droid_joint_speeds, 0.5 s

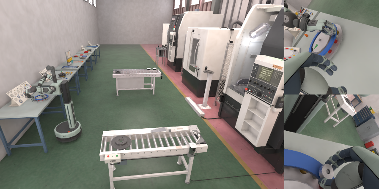R joints 119 22 40 110 17 -40 -127, 364 -63 906, 0 -1 -100, -66 75 -1, 23, tips 13 22 104, 21 58 105, 5 57 105, -8 34 54. L joints 131 52 39 112 30 -35 -111, 427 187 970, 0 0 -100, -1 100 0, 35, tips 12 -16 104, 20 -63 105, 5 -63 105, -8 -34 55. Torso joints 738. Base. Camera -1190 3054 2307, -12 -91 -41, -99 12 1

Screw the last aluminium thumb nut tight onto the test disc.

[0.00, 0.48, 0.10, 0.78, 0.07, 1.73, 1.68, 0.90, 0.001, 0.009, -0.005, -0.001, -0.007, -0.001, -0.001, -0.005, -0.002, 0.000, 0.000, -0.005, 0.00, 0.00, 0.00, -0.01, 0.00, -0.01, 0.00, 0.57, 0.000, 0.000, 0.000, 0.000, 0.000, 0.000, 0.000, 0.000, 0.000, 0.000, 0.000, 0.000, -0.001, 0.000, 0.000, 0.000]
